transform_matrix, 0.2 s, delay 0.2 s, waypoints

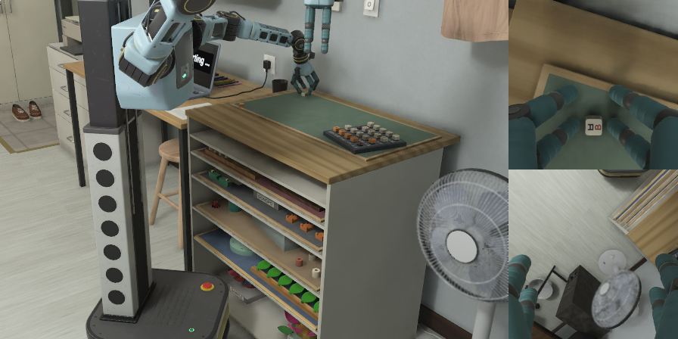R 493 -240 397, 0 0 -100, 0 100 0, 112, tips 19 -66 131, 19 66 131, -19 66 131, -19 -66 131. L 437 723 33, 17 31 -93, 88 -48 0, 28, tips 19 22 131, 19 -22 131, -19 -22 131, -19 22 131. Base. Camera 524 -1575 636, -12 91 -39, 99 13 1
right matrix: -1.000 0.000 -0.001 0.493 0.000 1.000 -0.001 -0.240 0.001 -0.001 -1.000 0.397; gripper: 0.112; thumb: 0.019 -0.066 0.131; index: 0.019 0.066 0.131; middle: -0.019 0.066 0.131; ring: -0.019 -0.066 0.131
left matrix: 0.450 0.876 0.175 0.437 0.819 -0.482 0.310 0.723 0.356 0.003 -0.934 0.033; gripper: 0.028; thumb: 0.019 0.022 0.131; index: 0.019 -0.022 0.131; middle: -0.019 -0.022 0.131; ring: -0.019 0.022 0.131
base: 0.000 0.000 0.000

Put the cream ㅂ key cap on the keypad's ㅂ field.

right matrix: -1.000 0.000 -0.001 0.493 0.000 1.000 0.000 -0.240 0.001 0.000 -1.000 0.397
left matrix: 0.450 0.875 0.175 0.437 0.819 -0.483 0.311 0.723 0.357 0.004 -0.934 0.032; gripper: 0.023; thumb: 0.019 0.017 0.131; index: 0.019 -0.017 0.131; middle: -0.019 -0.017 0.131; ring: -0.019 0.017 0.131
